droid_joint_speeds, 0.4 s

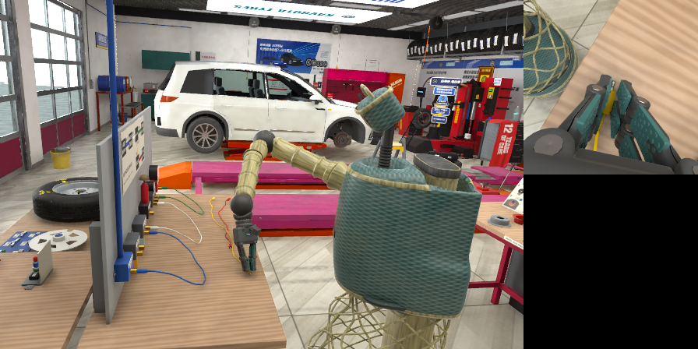R joints 109 26 66 122 114 46 -39, 511 119 31, -22 39 -89, 87 50 0, 12. Torso joints 516. Base. Camera 359 1366 725, 10 -96 -26, -99 -11 6

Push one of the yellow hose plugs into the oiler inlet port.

[0.22, -0.02, -0.05, -0.02, -0.05, -0.16, 0.63, 1.00, 0.000, 0.000, 0.000, 0.000]
